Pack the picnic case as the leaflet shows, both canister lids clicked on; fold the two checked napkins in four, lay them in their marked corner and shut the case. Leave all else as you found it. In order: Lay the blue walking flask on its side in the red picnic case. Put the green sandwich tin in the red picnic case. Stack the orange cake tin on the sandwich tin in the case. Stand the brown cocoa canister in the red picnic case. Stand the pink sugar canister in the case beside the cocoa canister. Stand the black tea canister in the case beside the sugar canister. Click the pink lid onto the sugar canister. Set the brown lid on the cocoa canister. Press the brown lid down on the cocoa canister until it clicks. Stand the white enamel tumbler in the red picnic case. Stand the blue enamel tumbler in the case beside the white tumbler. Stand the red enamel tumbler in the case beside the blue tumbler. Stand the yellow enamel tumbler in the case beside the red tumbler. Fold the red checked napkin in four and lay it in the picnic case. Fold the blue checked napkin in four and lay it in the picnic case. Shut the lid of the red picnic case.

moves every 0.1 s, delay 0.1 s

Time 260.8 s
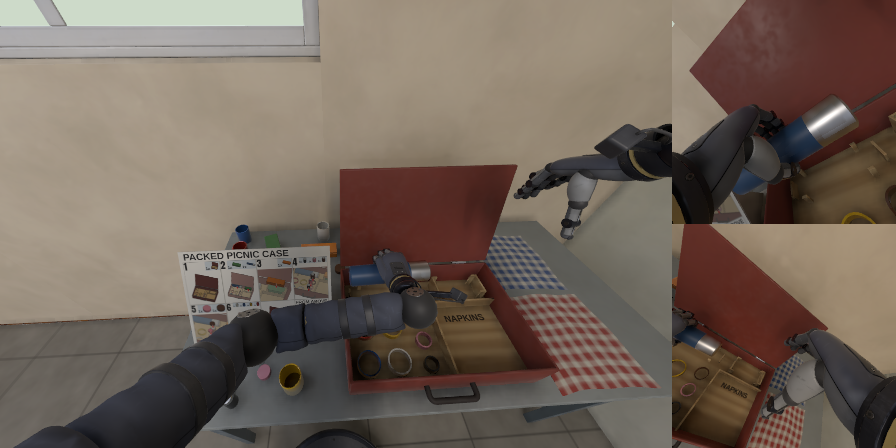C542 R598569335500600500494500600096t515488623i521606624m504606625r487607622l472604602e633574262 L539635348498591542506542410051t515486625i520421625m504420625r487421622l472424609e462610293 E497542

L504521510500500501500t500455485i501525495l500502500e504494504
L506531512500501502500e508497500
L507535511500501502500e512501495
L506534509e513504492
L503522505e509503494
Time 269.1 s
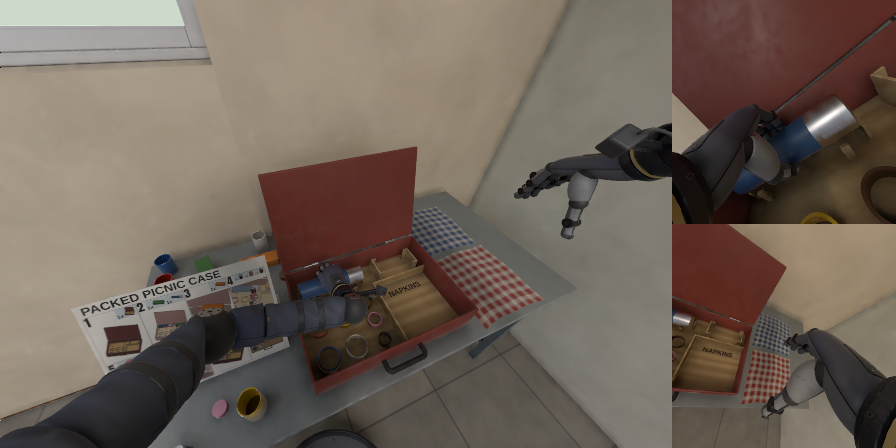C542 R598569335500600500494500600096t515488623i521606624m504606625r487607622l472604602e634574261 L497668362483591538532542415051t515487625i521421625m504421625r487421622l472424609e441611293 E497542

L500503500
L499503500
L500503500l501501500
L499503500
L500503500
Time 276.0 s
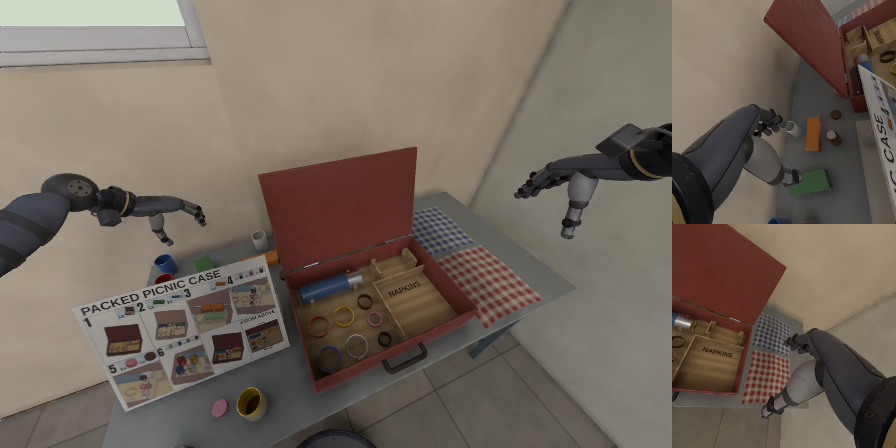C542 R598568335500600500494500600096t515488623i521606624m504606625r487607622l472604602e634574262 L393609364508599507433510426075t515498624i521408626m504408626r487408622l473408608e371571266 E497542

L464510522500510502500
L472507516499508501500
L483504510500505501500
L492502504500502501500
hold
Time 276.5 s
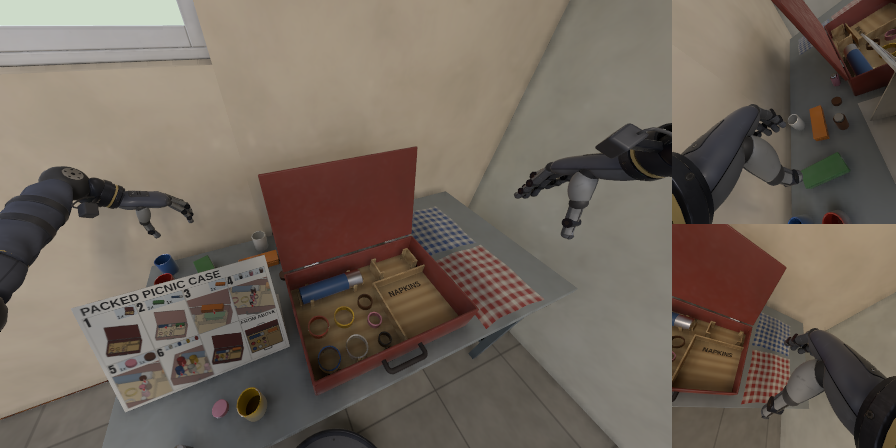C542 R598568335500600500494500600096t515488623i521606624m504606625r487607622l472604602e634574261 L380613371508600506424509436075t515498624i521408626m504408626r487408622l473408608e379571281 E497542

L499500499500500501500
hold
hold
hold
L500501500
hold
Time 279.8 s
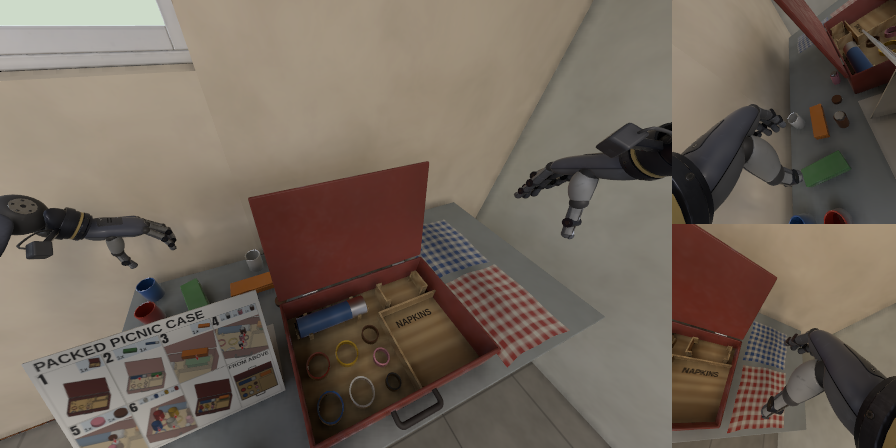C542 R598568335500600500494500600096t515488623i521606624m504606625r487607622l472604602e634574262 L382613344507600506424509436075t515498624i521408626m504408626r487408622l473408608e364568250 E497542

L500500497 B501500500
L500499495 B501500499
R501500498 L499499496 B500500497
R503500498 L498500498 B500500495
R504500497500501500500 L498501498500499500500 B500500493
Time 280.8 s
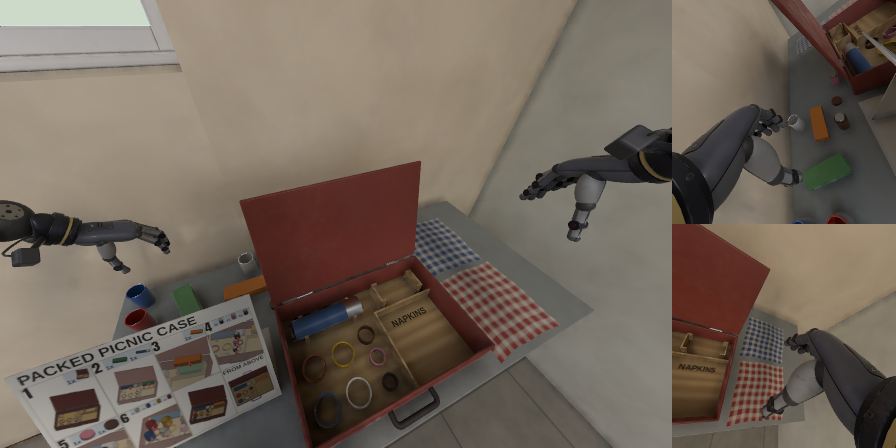C542 R601568333500600500496500600096t515488623i521606624m504606625r487607622l472604602e635574258 L379613340507600506425509434075t515498624i521408626m504408626r487408622l473408608e363565246 E497542

R502500498 L490500490500497500500 B500500484
R503499498 L488500488500497500500 B500500483
R503500497500501500500e499503500 L488499487500497500500 B500500482
R502500497e498505502 L487500485500497500500 B500500481
R502500498 L486500484500497500500 B500500480
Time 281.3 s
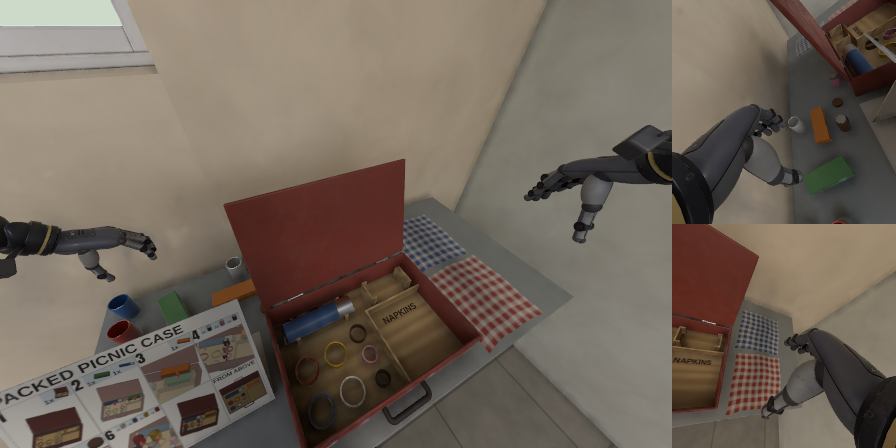C542 R602568332500600500497500600096t515488623i521606624m504606625r487607622l472604602e634575259 L374613335506600506429509430075t515498624i521408626m504408626r487408622l473408608e362563240 E497542

R502500499 L485500483500496500500 B500500479
R502500498 L485500482500496500500 B500500478
R502500498500501500500 L485499481500496500500 B500500477
R502500498 L484500480500496500500 B500500477
L483500479500496500500 B500500477
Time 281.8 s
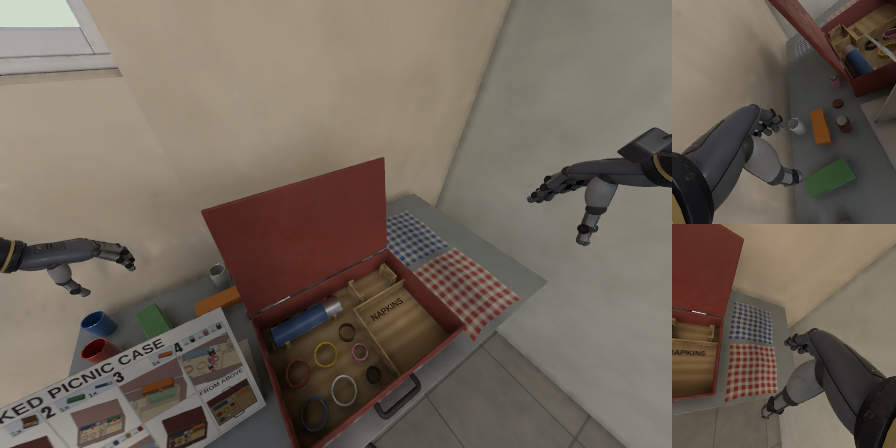C542 R603569331500600500498500600096t515488623i521606624m504606625r487607622l472604602e634576257 L365613324506600507434509425075t515498624i521408626m504408626r487408622l473408608e362555230 E497542

R501500499 L483500478499496500500 B500500476
Re499503502 L484500478499495500500 B500500475
R501500499 L485500477500495500500 B500500475
L485500476500495500500 B500500476
L484499475500495500500 B500500476
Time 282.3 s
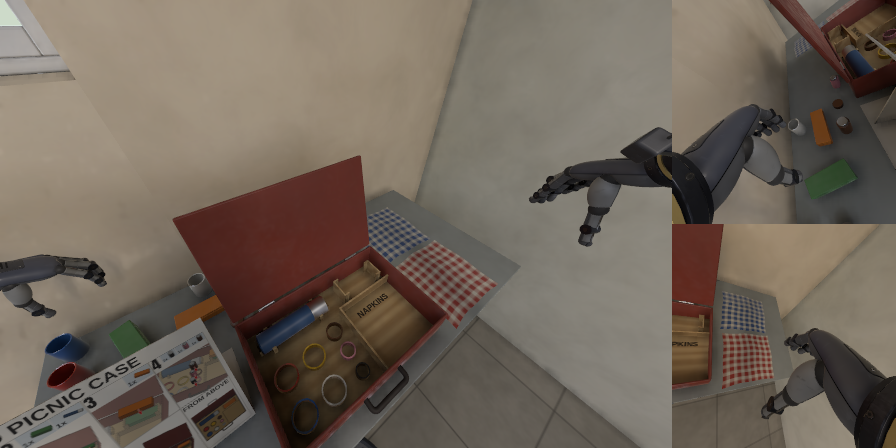C542 R603568330500600500498500600096t515488623i521606624m504606625r487607622l472604602e634577257 L356613312505600507441509420075t515498624i521408626m504408626r487408622l473408608e363547220 E497542

L484500475500496500500 B500500476
L485500476500496500500 B500500476
L486500476500495500500 B500500476
L487500476500495500500 B500500477
R499500501 L488500475500496500500 B500500478
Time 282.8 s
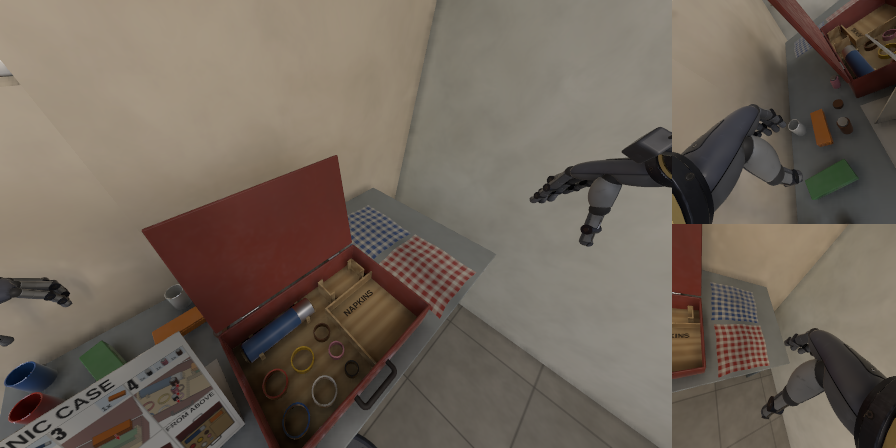C542 R603568330500600500498500600096t515488623i521606624m504606625r487607622l472604602e634577258 L348613299504600508449509415075t515498624i521408626m504408626r487408622l473408608e366541211 E497542

L488500475500496500500 B500500478
R499500501 L488500476500496500500 B500500479
R498500501 L489500477500496500500 B500500480
R498500502 L490500477499496500500 B500500482
R498500502500499500500 L491500478499496500500 B500500483
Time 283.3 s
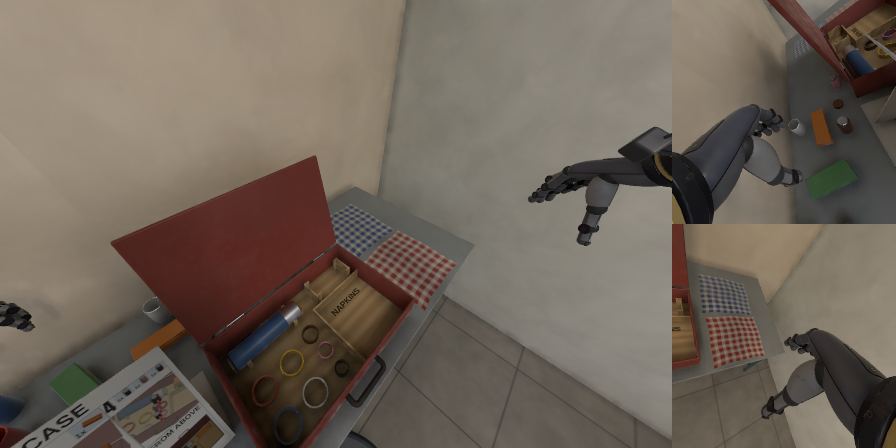C542 R603568331500600500498500600096t515488623i521606624m504606625r487607622l472604602e634577259 L342613287504600508455509411075t515498624i521408626m504408626r487408622l473408608e369538204 E497542

R498500502 L492500480500496500500 B500500484
R498499502 L493499481500496500500 B500500485
R498499502 L494500482500497500500 B500500487
R497500502500499500500 L494500483500497500500e504495493 B500500488
R497500502 L494500485500497500500 B500500490
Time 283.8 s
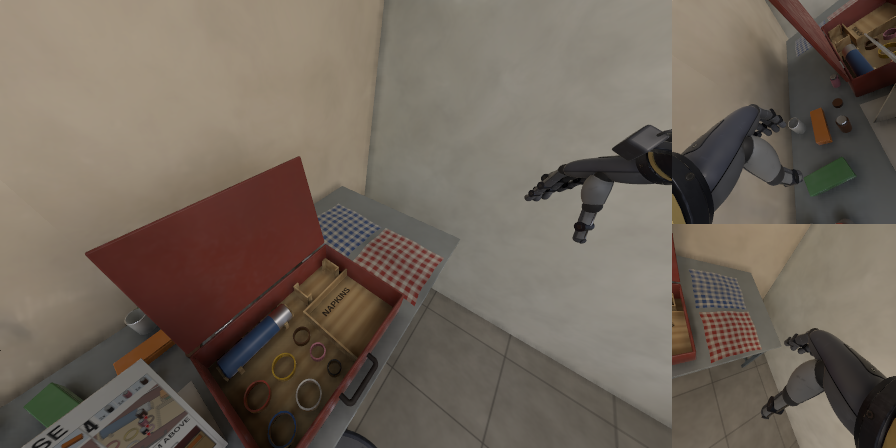C542 R601568332500600500497500600096t515488623i521606624m504606625r487607622l472604602e634576259 L338613275503600508461509408075t515498624i521408626m504408626r487408622l473408608e372535197 E497542

R497500502 L495500487 B500500491
R497500503500499500500 L496500489500498500500 B500500493
R497500503e501496500 L496500490 B500500495
R497500503 L497500491500498500500 B500500497
R497500502500499500500 L498500493
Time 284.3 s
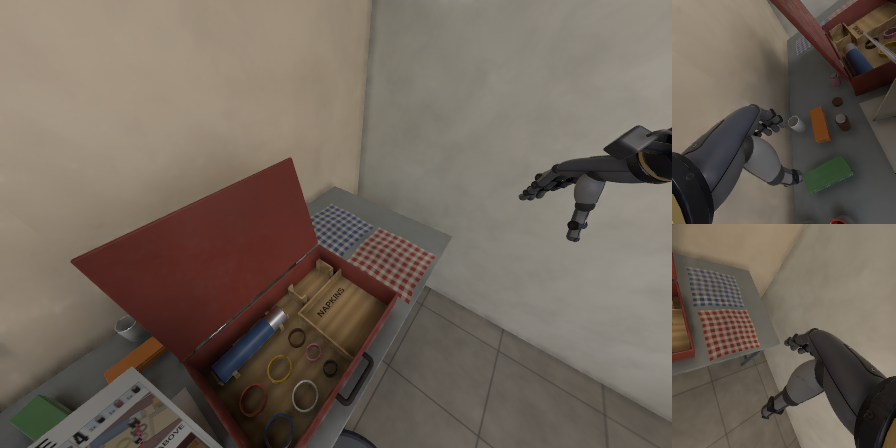C542 R600569333500600500496500600096t515488623i521606624m504606625r487607622l472604602e634574260 L335613269503600508465509407075t515498624i521408626m504408626r487408622l473408608e374535194 E497542

R497500502 L499500495
R498500502 L499500497
R499500502 L499500498
R498500501 L499500498
L500500498500499500500
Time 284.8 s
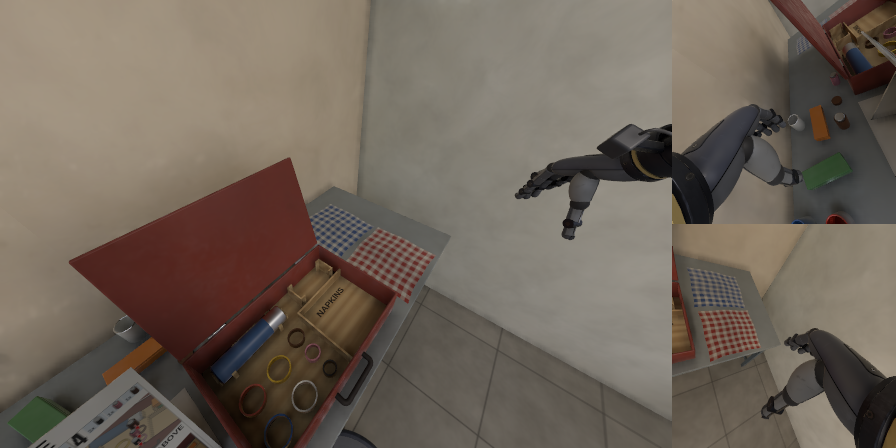C542 R599569334500600500495500600096t515488623i521606624m504606625r487607622l472604602e634574262 L335613267503600508466509406075t515498624i521408626m504408626r487408622l473408608e375535193 E497542

R500500500
hold
hold
hold
Lm500501499
Lt501504500i499496500m500513497r500507499l499500500
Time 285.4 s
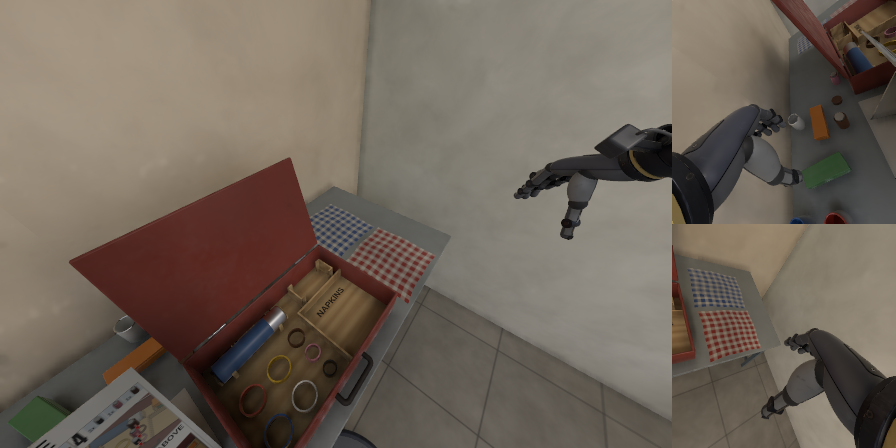C542 R598569335500600500495500600096t515488623i521606624m504606625r487607622l472604602e633575262 L335613266503600508467509406075t515498624i521408626m504408625r487408622l473408608e375535192 E497542

Lt501508500i497491500m500535482r500526492l502518503
Lt500512499i495489498m501542464r502546470l505545490
Lt500510499i496492498m502531455r503542451l507551464
Lr503522456l503529451
Lr501505476l500505463
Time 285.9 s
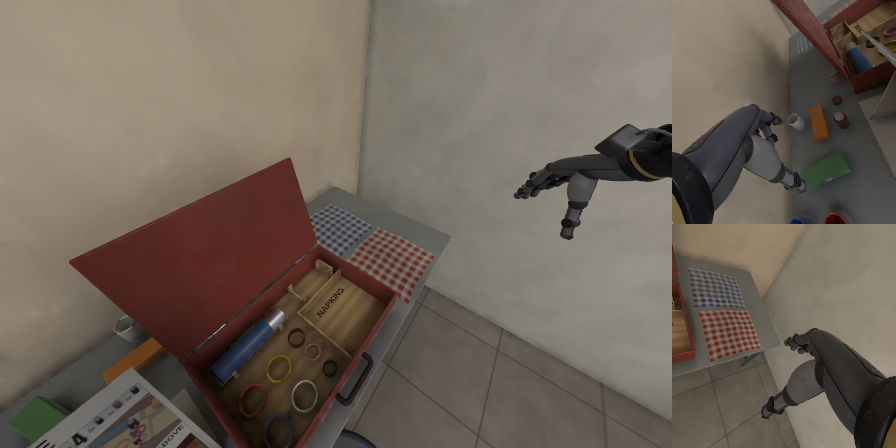C542 R598569335500600500495500600096t515488623i521606624m504606625r487607622l472604602e633575262 L335613266503600508467509406070t515511623i516396624m506456578r490460574l480464576e375535192 E497542

Lm501501496l499497486
Lr500500498l500499496
Lm500500499l501500498
Lr500500499
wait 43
L498509501t500491501i500504501e497509500
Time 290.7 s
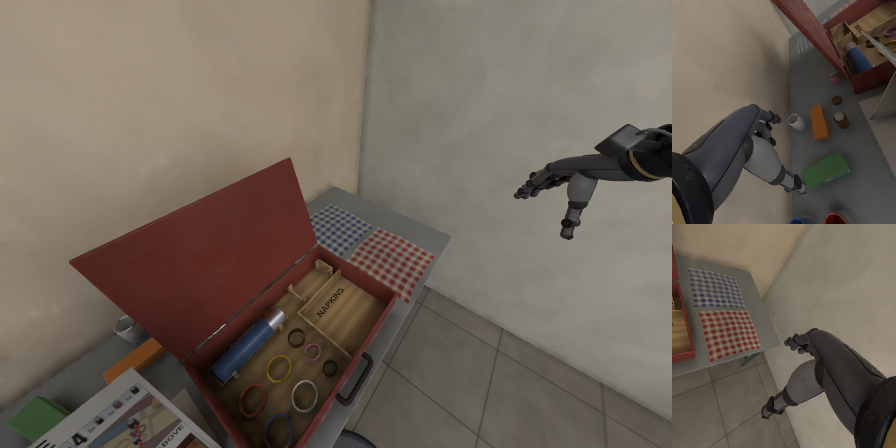C542 R598569335500600500495500600096t515488623i521606624m504606625r487607622l472604602e633575262 L335613266503600508467509406071t515512623i516395624m506456574r490460566l479461560e375535192 E497542

L497519502t500490501i500511501e495518500
L495529503t500491501i500512501e493525502
L493535504499500500500t499493500i499506500e492531504
L492538505t500496500e492531507
L493538505t500489501i500509501m500500499r500500499l500500499e492531509
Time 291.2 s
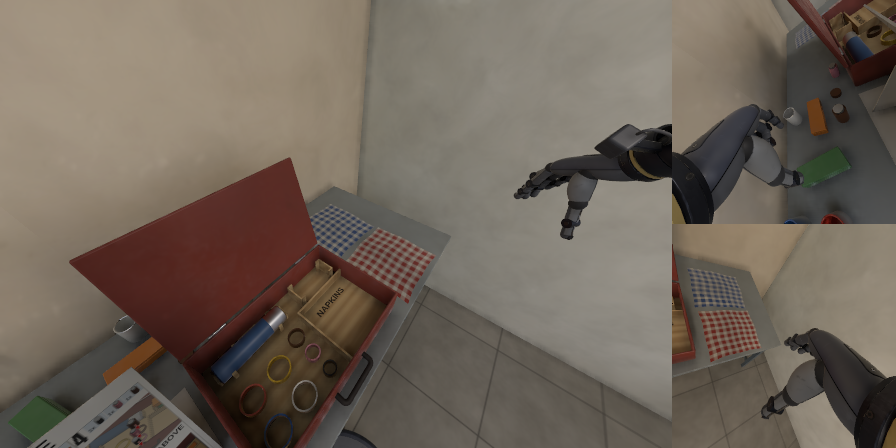C542 R598569335500600500495500600096t515488623i521606624m504606625r487607622l472604602e634574262 L332627268503600508467508406053t515500624i515407625m506456574r490460566l479461560e372545193 E497542

L494538504499499501500t500498500i500503500m501500500r500500499e493529509
Re500501500 L494536504m500500501r499500500e495528510
L495529504m500500501r500500501e496522510
L496520503e497515508
L498510501
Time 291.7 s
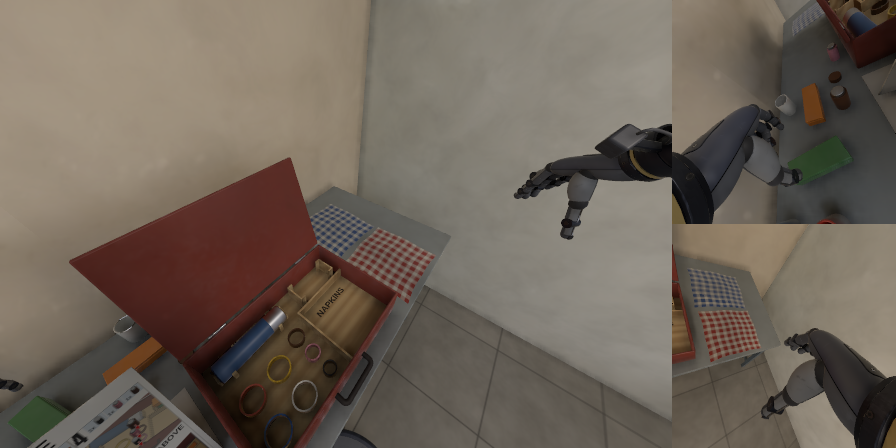C542 R598568335500600500495500600096t515488623i521606624m504606625r487607622l472604602e634574262 L329646270502600507467507406049t515497624i515410625m506456575r490460566l479461559e368561200 E497542

hold
L501500499
hold
L500500500
L500500502 B500500501
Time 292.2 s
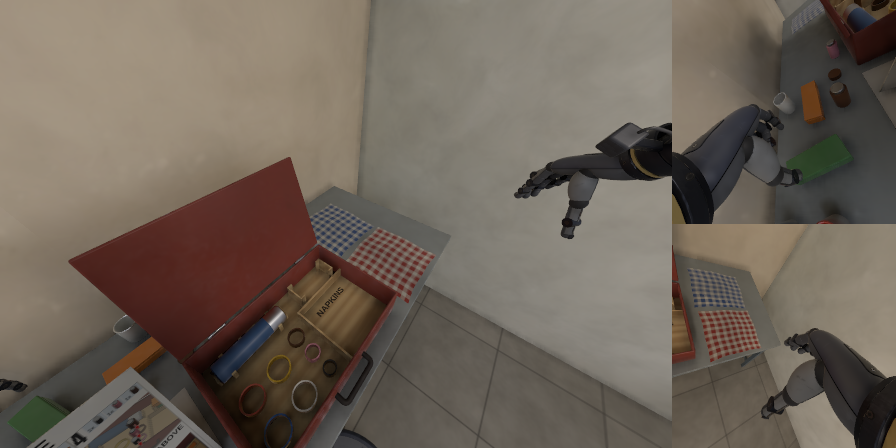C542 R598568335500600500495500600096t515488623i521606624m504606625r487607622l472604602e633574262 L329646270502600507467507406049t515497624i515410625m506456575r490460566l479461559e368562200 E497542

R499500501 L501500503500501500500 B500500503
R497500502500499500500 L501500503 B500500506
R496500503 L501499504 B500500508
R496500504500499500500 L502500506500501500500 B500500510
R496500504500499500500 L503500508 B500500512
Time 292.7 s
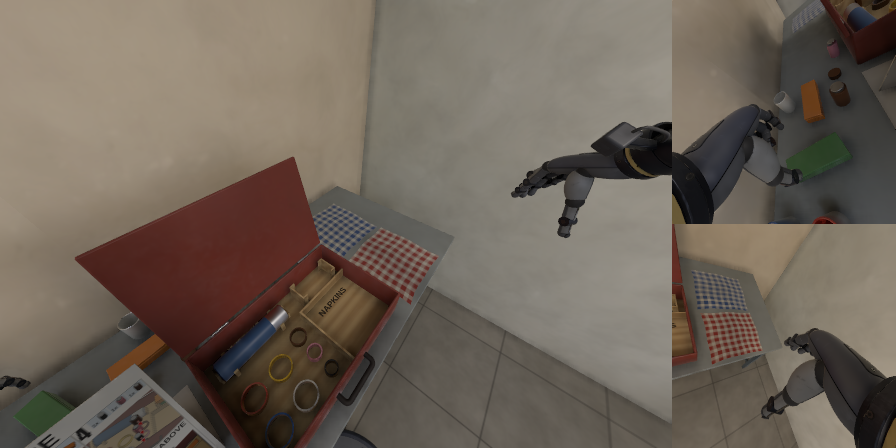C542 R597568336500600500494500600096t515488623i521606624m504606625r487607622l472604602e633574264 L330646272502600507466507406049t515497624i515410625m506456575r490460566l479461559e367562201 E497542

R495501503 L504500511500502500500 B500500514
R496500503500499500500 L504500513500502500500 B500500516
R496500503 L505500515500503500500 B500500517
R497500502500499500500 L507500518500503500500 B500500519
R497499502 L508499520500503500500 B500500520
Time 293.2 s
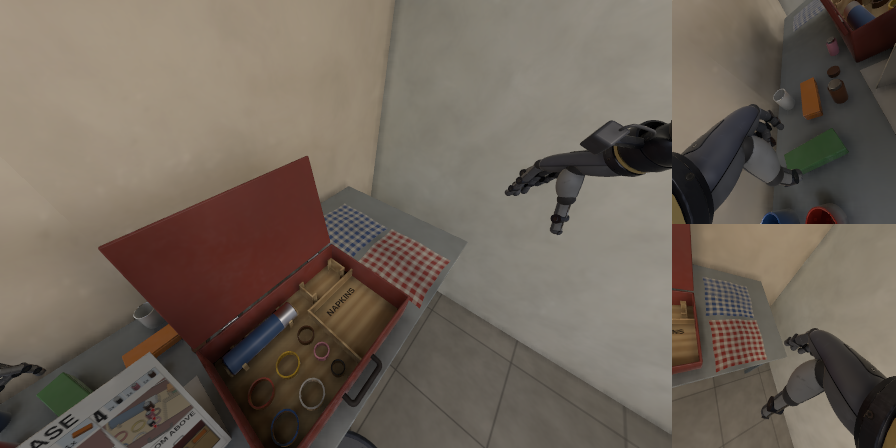C542 R595568337500600500492500600096t515488623i521606624m504606625r487607622l472604602e632575265 L332646279502600507462507408049t515497624i515410625m506456575r490460566l479461559e366562206 E497542

R497500502 L508499521500504500500 B500500521
R497500502500499500500 L509500523500504500500 B500500522
R498500502 L510500524500504500500 B500500523
R499500502 L511500524500504500500 B500500524
R499500501 L512500525500504500500 B500500524
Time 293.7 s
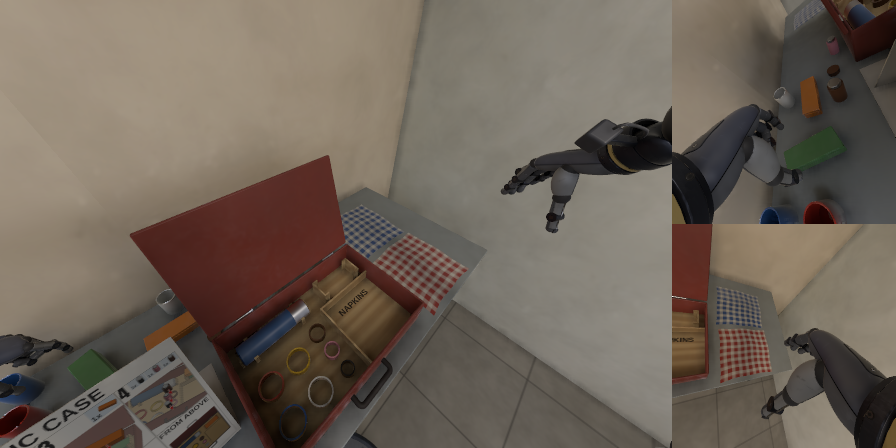C542 R594568338500600500491500600096t515488623i521606624m504606625r487607622l472604602e631575268 L337646292503600506455507411049t515497624i515410625m506456575r490460566l479461559e363561215 E497542

L513500525500505500500 B500500524
L513500526500505500500 B500500524
L514500526500505500500 B500500523
L514500526500504500500 B500500523
R501500499 L514500525500504500500 B500500522
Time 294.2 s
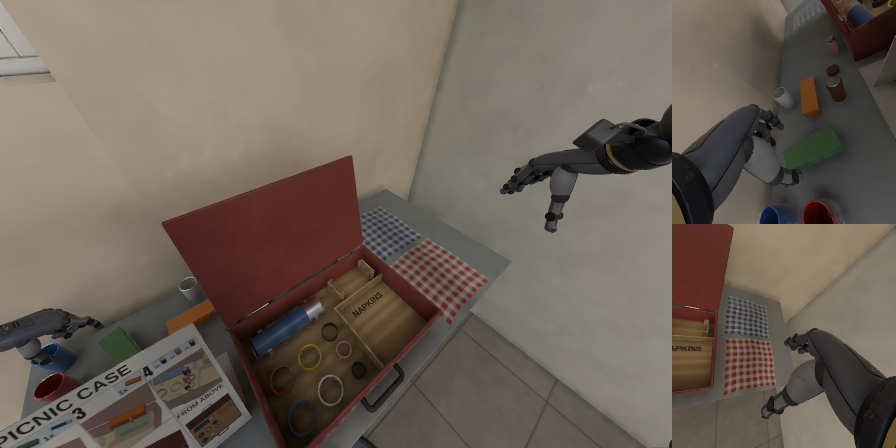C542 R593568338500600500491500600096t515488623i521606624m504606625r487607622l472604602e631575267 L344646305503600506448507415049t515497624i515410625m506456575r490460566l479461559e362560225 E497542

L515499524500505500500 B500500522
R501500499 L515499523501505500500 B500500520
R502500499 L514500522501504500500 B500500519
R503500498500501500500 L514500521500504500500 B500500518
R503499498 L514500519500504500500 B500500516
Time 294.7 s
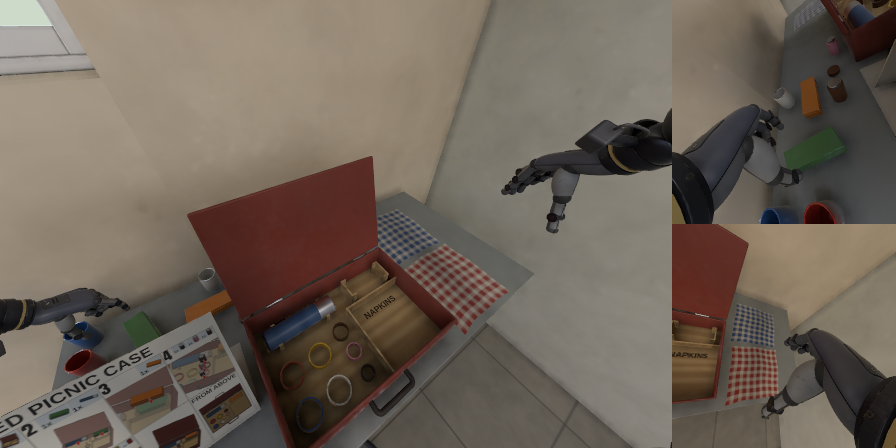C542 R594568338500600500491500600096t515488623i521606624m504606625r487607622l472604602e632575267 L352646319504600506441507420049t515497624i515410625m506456575r490460566l479461559e362559238 E497542

R503499497 L513500517500503500500e501496517 B500500514
R503500497e501501496 L512499516500503500500 B500500512
R503501497500501500500 L511499515500503500500 B500500511
R504500497 L510500512500502500500 B500500509
R504500497500501500500 L508500510500502500500 B500500506
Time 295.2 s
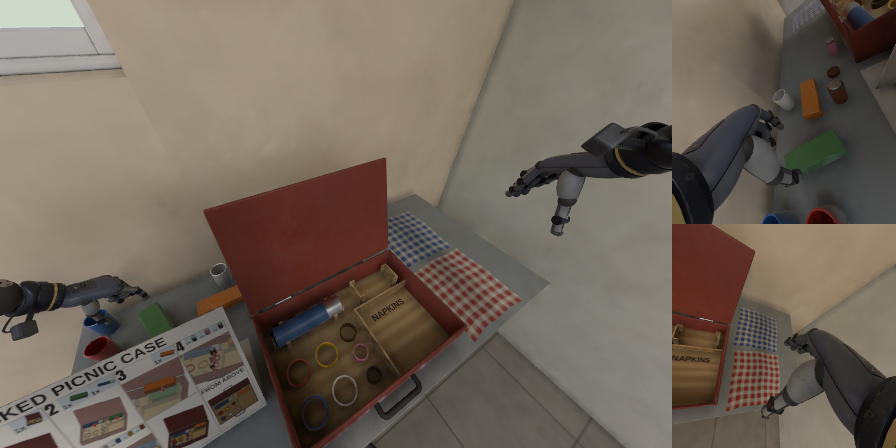C542 R596569336500600500493500600096t515488623i521606624m504606625r487607622l472604602e632575265 L358647327504600505437507423049t515497624i515410625m506456575r490460566l479461559e363559246 E497542

R504499496 L507500508500502500500 B500500503
R505500496500501500500 L506500507
R505500496 L504499505500501500500
R503500497500501500500 L503499503
R502500498 L502500502
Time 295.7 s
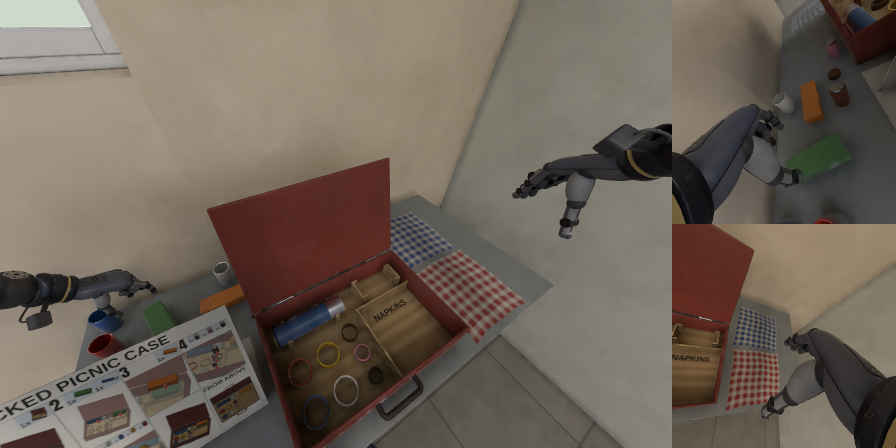C542 R598569335500600500494500600096t515488623i521606624m504606625r487607622l472604602e633575262 L361647330505600505435507425049t515497624i515410625m506456575r490460566l479461559e363559249 E497542

hold
hold
hold
L500511500
L500522500
L500528500e504516508
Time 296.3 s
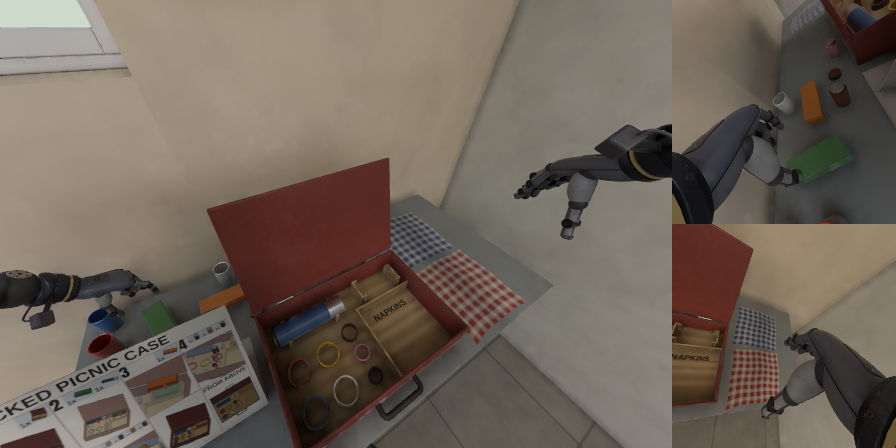C542 R598569335500600500494500600096t515488623i521606624m504606625r487607622l472604602e633575262 L361650331505600505435507425049t515497624i515410625m506456575r490460566l479461559e364561252 E497542

L499527500e503520508
L499527499e504519507
L500524500e504520507
L500515499
L500505499
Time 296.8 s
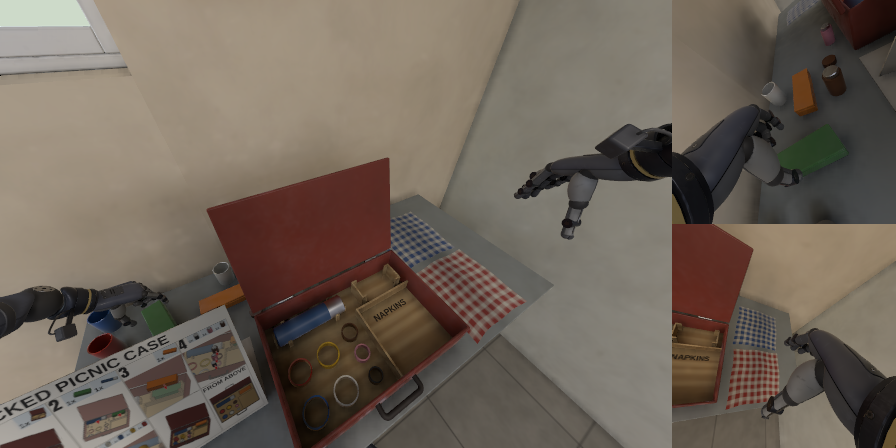C542 R598569334500600500494500600096t515488623i521606624m504606625r487607622l472604602e633575262 L361664330505600505435507425049t515497624i515410625m506456575r490460566l479461559e366570255 E497542

hold
hold
hold
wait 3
L500507499
L500516500
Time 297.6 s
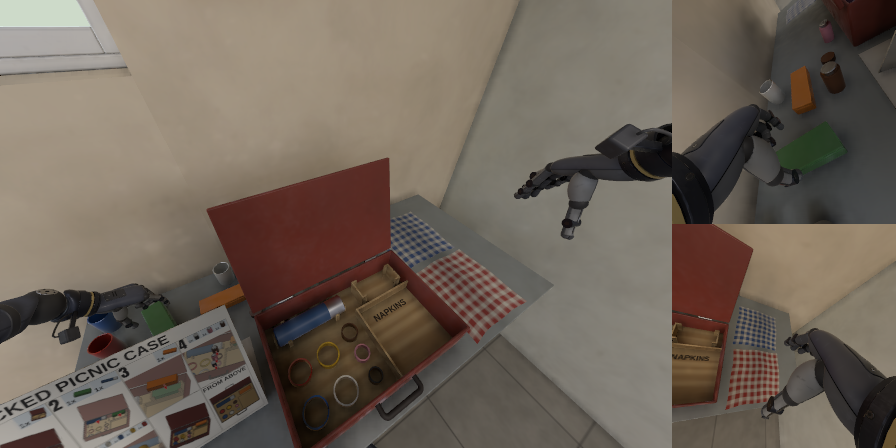C542 R598569335500600500494500600096t515488623i521606624m504606625r487607622l472604602e633575262 L361665330505600505435507425049t515497624i515410625m506456575r490460566l479461559e366571256 E497542

L500520500
L500520500
L500519500
L501518500
L501511500
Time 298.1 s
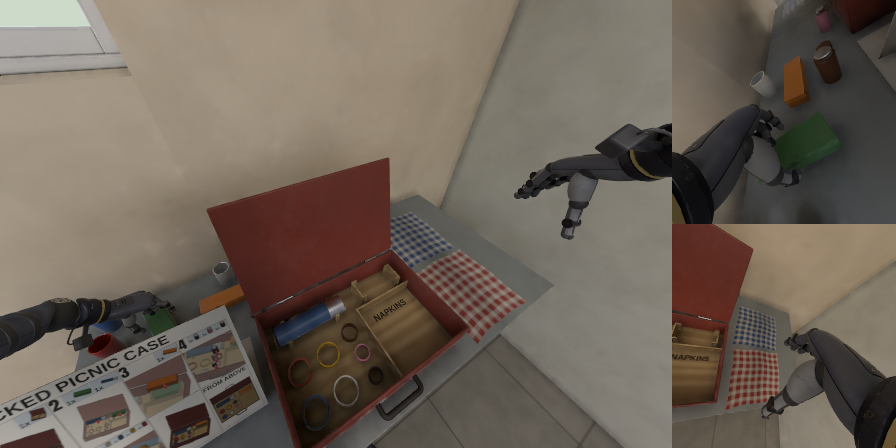C542 R598569334500600500494500600096t515488623i521606624m504606625r487607622l472604602e633575262 L361674330505600505435507425049t515497624i515410625m506456575r490460566l479461559e369578258 E497542

hold
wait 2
Lt500494500i500506500
hold
Lt500494500i500506500
Lt500495500i500505500
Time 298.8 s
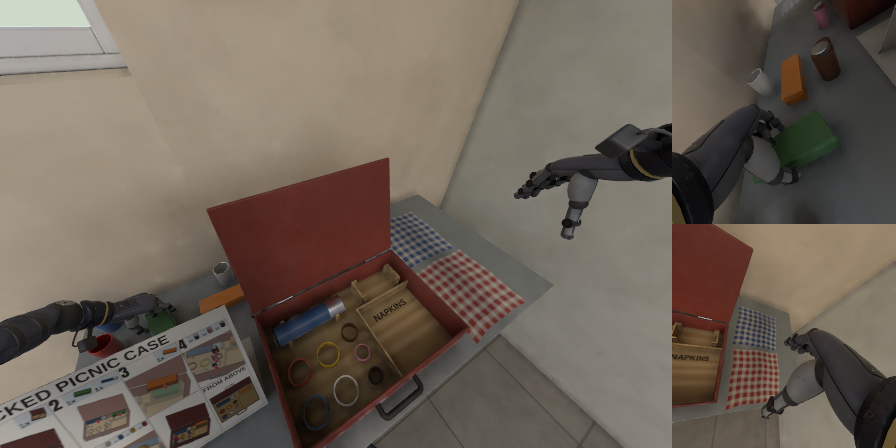C542 R598569335500600500494500600096t515488623i521606624m504606625r487607622l472604602e633575262 L361676330505600505435507425041t515492624i515415625m506456575r490460566l479461559e370581259 E497542

Lt500495500i500505500
Lt500496500i500505500
Lt500501500i500505500
L500500500t500497500
Lt501488499i501511499m500500497r500500498l500500499
Lt501479497i502518497r500500497l501500497
